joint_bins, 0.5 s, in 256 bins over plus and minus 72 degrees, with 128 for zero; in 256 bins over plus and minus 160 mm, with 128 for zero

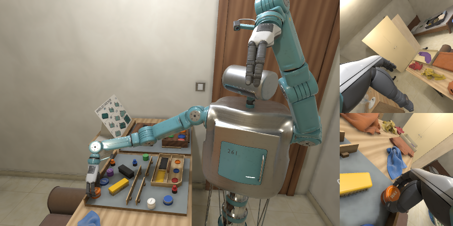R joints 22 57 21 39 74 -75 -75, 374 -682 55, 1 -2 -100, 95 31 0, 47, tips 16 15 124, 24 77 126, 6 78 126. L joints 144 -17 -27 24 30 -112 29, 448 8 726, 19 0 -98, -98 0 -19, 96, tips 15 12 123, 21 -106 124, 4 -106 125. Torso joints 388. Base. Camera 980 25 847, -84 -38 -39, -41 91 -1

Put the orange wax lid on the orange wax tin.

131 127 126 123 127 130 124 85 127 124 129 128 130 128 128 129 128 128 128 128 127 128 129 128 255 128 128 128 128 128 128 128 128 128 128 128 128 128
